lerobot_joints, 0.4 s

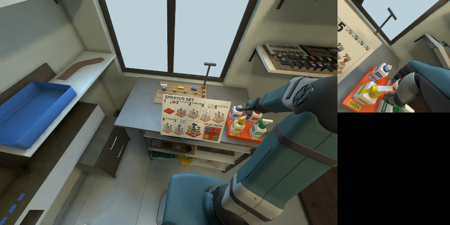R joints 22 19 120 3 -17, 546 -191 224, -3 -18 -98, 99 -14 0, 20, tips 15 22 124, 15 71 126, 6 44 75. Torso joints 641. Base. Camera 14 187 825, 60 11 -79, 19 -98 0
{"j1.pos": 22.0, "j2.pos": 18.9, "j3.pos": 119.9, "j4.pos": 3.1, "j5.pos": -17.4, "grip.pos": 21, "thumb_x.pos": 15.0, "thumb_y.pos": 22.2, "thumb_z.pos": 124.4, "index_x.pos": 15.4, "index_y.pos": 71.4, "index_z.pos": 125.6, "middle_x.pos": 6.4, "middle_y.pos": 43.8, "middle_z.pos": 74.6, "t1.pos": 640.8, "forward.pos": 0.0, "left.pos": 0.0, "turn_left.pos": 0.0}

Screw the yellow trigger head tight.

{"j1.pos": 21.9, "j2.pos": 19.1, "j3.pos": 119.6, "j4.pos": 2.9, "j5.pos": -17.7, "grip.pos": 21, "thumb_x.pos": 14.7, "thumb_y.pos": 22.8, "thumb_z.pos": 124.4, "index_x.pos": 15.4, "index_y.pos": 71.1, "index_z.pos": 126.1, "middle_x.pos": 6.4, "middle_y.pos": 43.8, "middle_z.pos": 74.7, "t1.pos": 640.8, "forward.pos": 0.0, "left.pos": 0.0, "turn_left.pos": 0.0}
